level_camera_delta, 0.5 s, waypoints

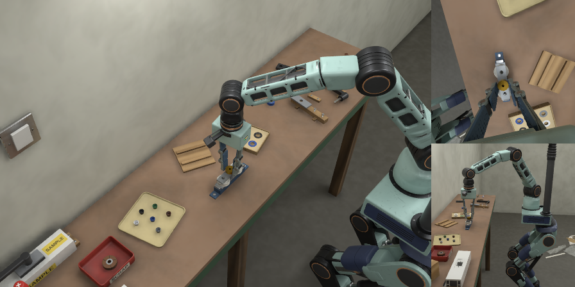R 40 1116 942, 0 100 0, -84 0 55, 28. Base. Camera 1186, 0 73 68, 100 0 0

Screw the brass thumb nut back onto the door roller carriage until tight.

R499500500500558500473 B500500500
